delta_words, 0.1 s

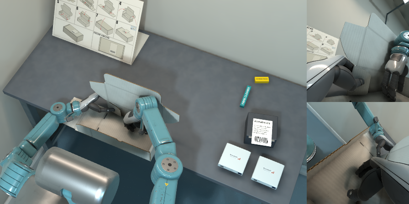R -80 1627 866, 31 95 -8, -85 31 42, 49, tips 15 15 124, 21 79 125, 4 79 125. L -190 1607 963, 91 31 -27, -39 48 -79, 1, tips 16 -40 123, 19 -59 125, 4 -53 123. Base. Camera 2454, -1 85 52, 100 1 0

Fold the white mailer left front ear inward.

R right 6 down 14 near 1 tipaway 0 open 1t500500500i500500500m500500500 L right 1 down 1 away 3 tipnear 6 ccw 1 tipleft 3 close 1t491477488i501524489m501505498 B500500500
